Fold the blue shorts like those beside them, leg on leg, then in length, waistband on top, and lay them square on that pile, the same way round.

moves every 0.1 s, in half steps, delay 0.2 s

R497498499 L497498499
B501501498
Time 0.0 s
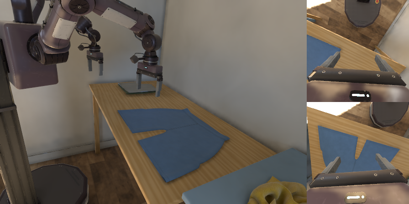C523 R501570439500600500426500567110e444483391 L417573518500600500426500567110e346465527

B502503492
R496498501 L496500501 B504506484
B507509477
B510512469
B512515462
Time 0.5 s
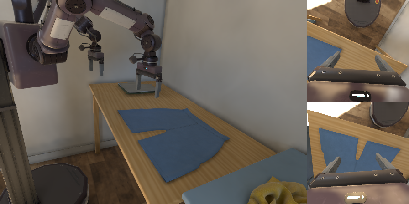C523 R500570436500600500428500570110e442483390 L418573517500600500428500570110e347465529

B514517455
B516519449
B518522443
B519524437
B521525432
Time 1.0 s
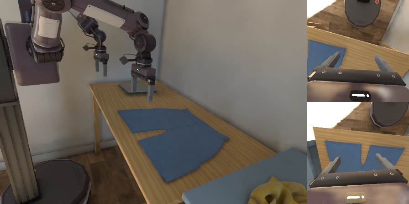C523 R493570423500600500441500581110e430483387 L427573517500600500441500581110e358465539

B522526429
B523527426
B524529422
B526530419
B526530419
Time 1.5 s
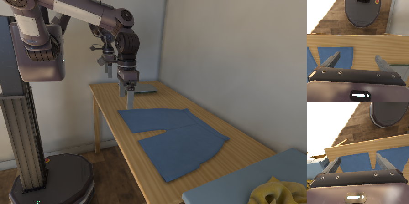C523 R478570404500600500465500594110e409483386 L439573512500600500465500593110e378465552

B526530418
B526530418
B526530419
B525529421
B524528423
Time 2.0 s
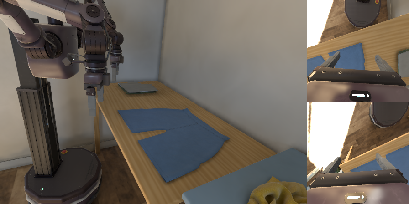C523 R455570388500600500496500600110e384483393 L452573503500600500495500600110e406465559

B523527427
B522526430
B521525434
B519523439
B517521445
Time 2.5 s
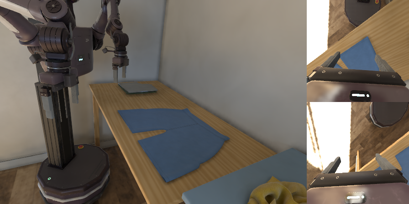C523 R431570380500600500524500597110e363483405 L460573491500600500524500597110e432465558

B515518451
B513516458
B510513464
B508511471
B506508479
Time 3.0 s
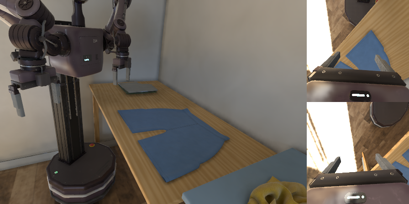C523 R414570379500600500542500591110e352483417 L464574482500600500542500591110e450465553

B504505487
hold
hold
hold
hold
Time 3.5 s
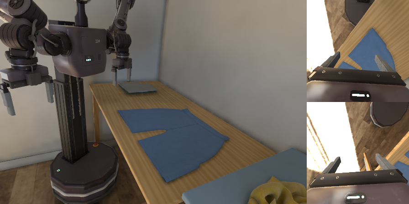C523 R409570379500600500547500588110e348483422 L465574480500600500547500588110e456465550

hold
L507500508498496501460
L516500513499492503460
L524502519497488503460
L532502523495484504500
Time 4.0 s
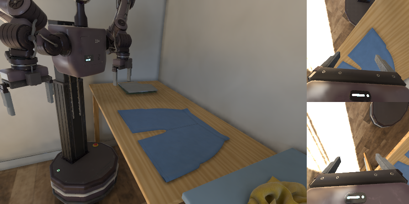C523 R409570379500600500547500588110e348483422 L465574480500600500545500589110e457465551

L539504526495480504460
L546506532495476504462e547518534
L554506536494472507500e559526545
L559508538492470507500e559530551
L561510539492468507500e548528551
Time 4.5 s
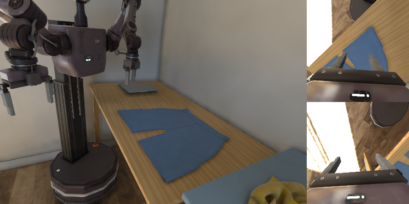C523 R409570379500600500547500588110e348483422 L476575487496600495528506596070e465467559

L561510539492466507500e544532552
L561510538492466507500e550542556
L559510538492466507500e551552558
L559512538492466507500e547556558
L558514536494466507500e541558555
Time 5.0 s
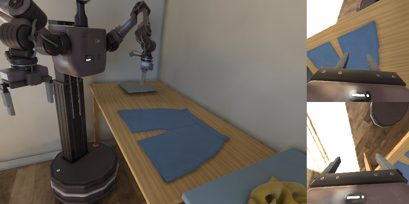C523 R409570379500600500547500588110e348483422 L493578496491599485496514599055e479476575

L555514535494468507500e533556550
L553516534492468507500e524554549
L553516534492466507500e518550544
L552516532492466507500e515550541
L552516532492466507500e514550538
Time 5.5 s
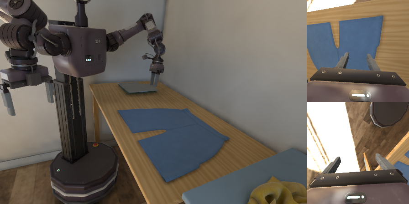C523 R409570379500600500547500588110e348483422 L509582506490596475464520591055e489491591

L550518531492466507500
L547520530492466507500
L546520528492466507500e504542528
L546520528492466507500e504542524
L546522528492468507500
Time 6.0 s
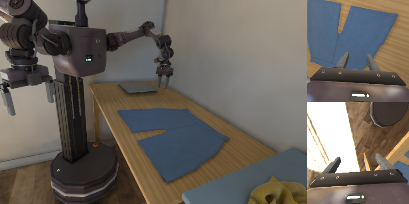C523 R409570379500600500547500588110e348483422 L523587514493593465435522573055e491503601

L544522527492468507500
L541522525492466507500
L541522524492466507500
L540524522492466507500
L538526522492466507500
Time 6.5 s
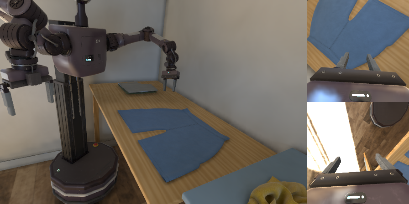C523 R409569379500600500547500588110e348483422 L536594520498590457414521547055e491512608

L535526521492466507500
L535526519492466507500
L534526517492466507500
L535528519492466507500
L532530518492466507500
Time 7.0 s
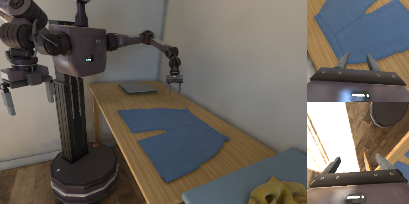C523 R409569379500600500547500588110e348483422 L546601526506587451402516515055e490519612

L531530516491466505500
L529530515491466505500
L526530514492468507500
L526530512492470507500
L523528511494472507500
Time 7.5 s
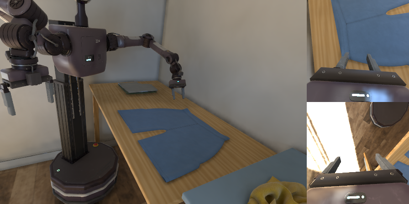C523 R409569379500600500547500588110e348483422 L556610530517584448402509482055e490524613

L519524510495474504500
L514520508495478504500
L511516507495482504500
L508512504497486503500
L505508502498490501500
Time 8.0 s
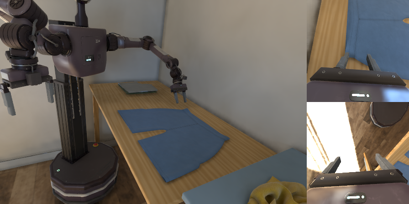C523 R409569379500600500547500588110e348483422 L561617532525582449409502459055e491529613

L501504504
hold
hold
hold
L498500501
hold
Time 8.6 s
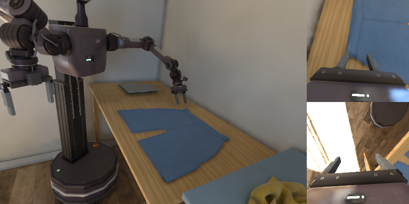C523 R409569379500600500547500588110e348483422 L563619533527582449412500453055e491530613

R498500501
R496504501501500497500
R497508503503500497500
R498512505504500494500
R496516506506500493500e487524488
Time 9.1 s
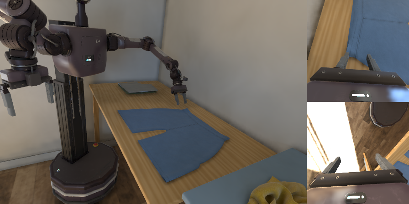C523 R409570379501600501547499588110e348483421 L563619533527582449412500453055e491530613

R497522510507500491500e483532483 Le504494492
R502528512511498490500e480536482
R505532513512498487500e482540481
R509536518512496487500e480548480
R515540524513494484500e481554477
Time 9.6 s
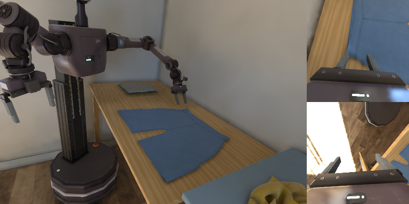C523 R409576381509599509546488588110e343490418 L563619533527582449412500453055e491529612

R522544532515494484500e485560476
R531546538515492484500e489566474
R540546545517488481500e497572474
R552546554516486479500e503578473
R561544563516482479500e509586471
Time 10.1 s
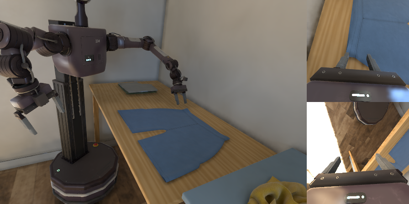C523 R416589389523595524537469588110e338505413 L562619532527582449412500453055e491529612

R570540575518478479500e523588470
R580534584518476479500e536586470
R586526594515472477500e546586475
R589516604513468476500e557578475
R592508613511464477500e575570477
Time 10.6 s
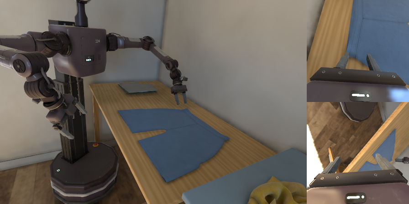C523 R436600408534583544511450586110e342527406 L563619532527582449412500453055e491529612

R593496621508462476500e587566481
R585490629506458476500e595556487
R577482636504456477500e605542491
R570476638500454477500e614528497
R557474639496452478500e618514504
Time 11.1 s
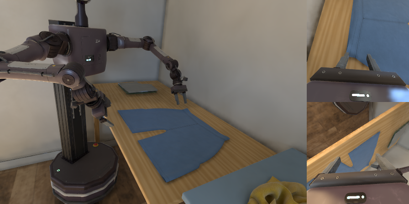C523 R461600441530571563468445577110e362545400 L563619533527582449412500453055e491529613

R542472638492452477500e617502511
R530474634488450479500e618488519
R517478628484450480500e620472526
R507482619482450479500e612462534
R495490608480450480500e604456541
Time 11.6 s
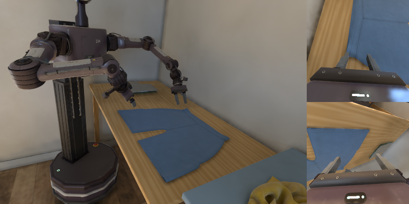C523 R474594479513572568426461555110e393548402 L563619533527582449412500453055e491529613

R486498595476452481500e598446547
R481504582472454482500e586438556
R477510566472456482500e576436557
R476518551470458483500e568436563
R477522536469460484500e558436566
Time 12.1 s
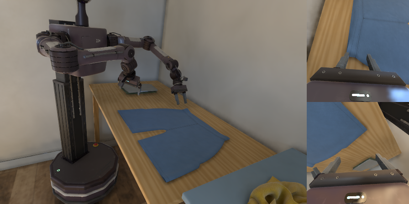C523 R473593506498585552403485521110e421534414 L563619533527582449412500453055e491529613

R478522523469462484500e549434569
R480526509467464486500e540440568
R485526499467468486500e534446569
R488526491470470488500e525448570
R493522486471474489500e519452563
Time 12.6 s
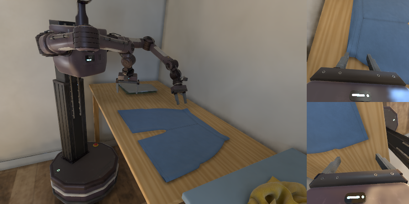C523 R467600513497597523401500486110e436516431 L563619533527582449412500453055e491529613

R495518481472478489500e514460561
R498516477473480491500e510466556
R500514477476482492500e507468553
R500510477481484494500e503476544 L497496499
R501506478483486495500e502482535
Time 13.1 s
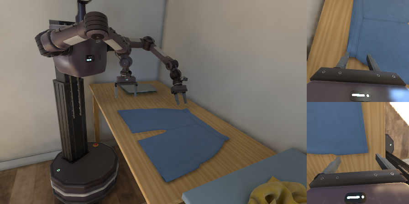C523 R467606509504600496407502463110e440504448 L563619533527582449412500453055e491529613

R501504480485490495500e503486531
R501502485490494495500e501490527
R498502490493496498500
hold
R499498498499498498500
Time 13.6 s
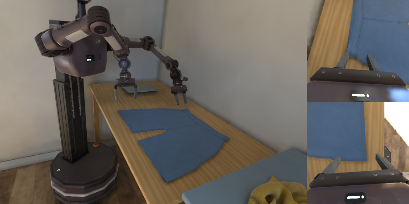C523 R468608504509598483411500454110e441498457 L563619533527582449412500453055e491529612

hold
R497500499
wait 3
R496498499
hold
R496498499
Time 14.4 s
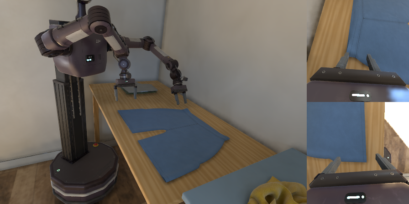C523 R468608503510598482412500453110e441498458 L563619533527582449412500453055e491529613

hold
R497498499
R497498499500500500460 L497498499500500500495
R496502501500500500460 L497500499
R495508504498500501460 L499502498
R494518507497500499460 L501504497
R493524509499500498460 L501506496
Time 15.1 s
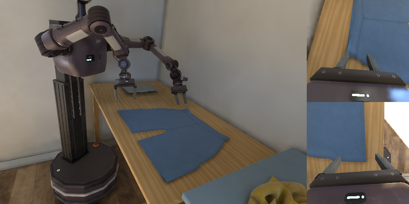C523 R467608504510598482412500453100e441498458 L563620533527582449412500453050e491529612

R491528512499502498471 L501510496
R491530512 L502512495
R491530510497500499500 L502510495
R493530509 L502508493
R494528507497500499500e514538510 L500510494
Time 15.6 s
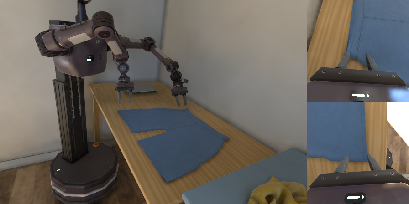C523 R466616507510597480411500454052e444503463 L564623532527582449412500453050e492530610

R494528507e514542503 L501512496
R493528505 L502510495
R495526504499500498500 L502510495
R495524504497500499500 L502510495
R497522503497500499500e507528508 L501510496
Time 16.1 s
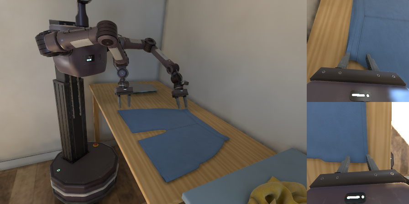C523 R465624508511597478411500454050e447511466 L565626530527582449412500453050e494532608

R498518501e506530500 L501506496
R497514499499500498500e505526496 L501504496
Re503516497
R497500499
hold
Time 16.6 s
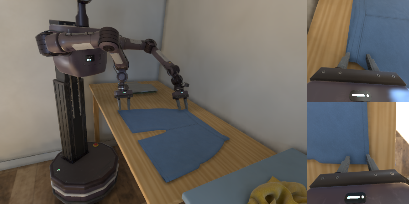C523 R465629509512597477411500454050e449518467 L566629529527582449412500453050e495533606

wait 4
L496496499
hold
L496496499
hold
hold
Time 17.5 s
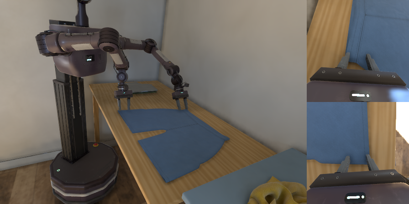C523 R465629509512597477411500454050e449518467 L566628529527582449412500453050e495533606

R497500499
R497502499 L497502499
R496504501 L499504498
R496504501 L499506498
R498504501 L497506499
R497504499 L497504499
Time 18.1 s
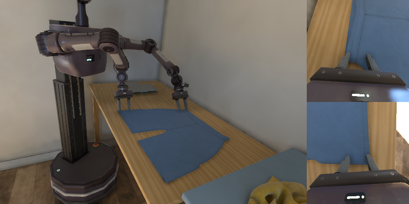C523 R465630509512597477411500454050e449519467 L566629529527582449412500453050e495533605

R496504499 L497504499
R496504499 L497506499
R498504501 L497506499
R498504501
R498506501
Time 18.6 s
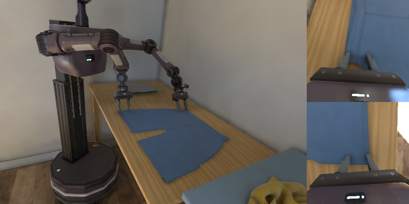C523 R464631509512597477411500454050e449520468 L566631529527582449412500453050e495534605

hold
R498504501500500500492 L497506499501500502491
R501504502 L495506498
R503504503502500499490 L492506496501500502490
R503504503 L490506497
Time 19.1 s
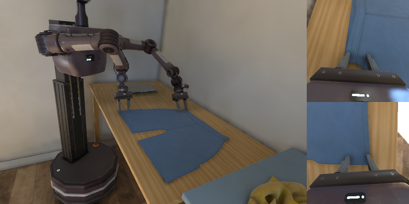C523 R464632509512596476411500454050e449520468 L566631528527582449412501453050e496534604

R503504503500500500490 L488506496
R503504503 L489506498501500502490
R503504503500500500490 L489506498499500503490
R503504503502500499490 L489506498499500503492
R503504501502500499495 L489506498501500502490
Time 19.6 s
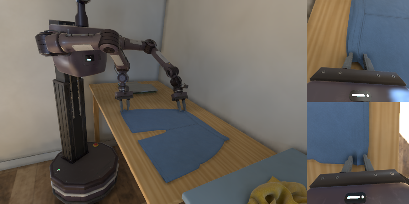C523 R466632510512596476411500454026e449520469 L565631528528582449412501453031e495534605

R503504503 L488506496501502502493
R503504503500500500492 L488506496501502502490
R505504502 L489506498
R505504502502500499496 L489508498501500502494
R503504503 L489508498
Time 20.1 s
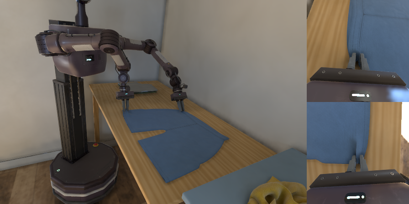C523 R467632511512596476411499454011e449520470 L563631527527581449411501454013e495534605

R503504503 L489508498
R506504504 L489508498
L489508498
hold
hold
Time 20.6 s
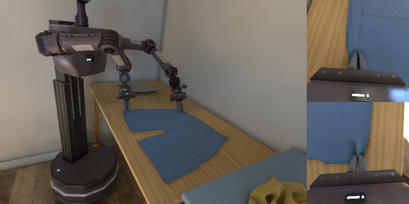C523 R468632511512597477411500454006e449520470 L562631526528581448412501453005e495534606

hold
R501504502
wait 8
R497498499 L493506498503500503500
R499490498503500501500e500508483 L493502498505500502500
R501480497505500502500 L494498500507502502500
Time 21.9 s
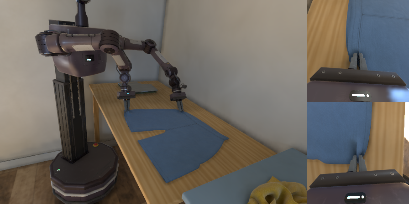C523 R469632512512597477411500454006e449521470 L562631526528581448412501453005e495534606

R500470494505502502500 L494492500509502501500
R502462493507502502500 L493484498509502501500
R501456491508502504500 L495478498511502500500
R502454489508502504500 L497478499511502500500
R504454488508504504500 L499480496511502500495
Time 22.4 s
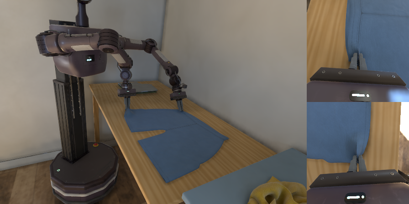C523 R469626511510598481411500455005e448519464 L562629526526584453411503454004e496532605

R507456485508504504500 L499480496513502500500
R505456483508502504500e485468469 L499480496513502500500
R505456483508502504500e483466470 L499480496513502500500
R506458481508504505500e482474468 L499480496513502500500
R510460479508504505500 L501482496510502498500
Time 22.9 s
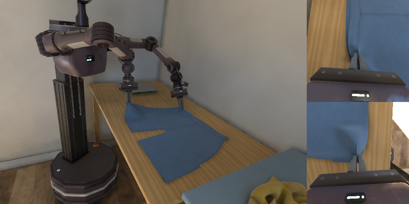C523 R471613507506599488410500457005e445511454 L562624525526589462410507457003e497528601

R511458477508502504500 L501484496510502498500
R510458475508502504500 L501482497513502500500
R510460475510504503500 L501480496513502500500
R511462472510504503500 L500482494512502498500
R511462472508502505500 L499484492510502498500
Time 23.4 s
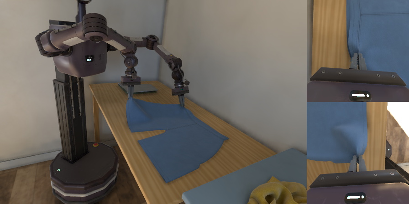C523 R474602501502600496409500459005e439505444 L563620524525593472409512460003e499525596

R512462470508502505500 L500486494511502500500
R514464469508502504500e479474484 L501486496513502500500
R511468472505502502500e478466493 L500486494510502498500
R509474478505502502500e485478495 L501488496508500499500
R506482483505502502500e492492495 L499492498506500500500
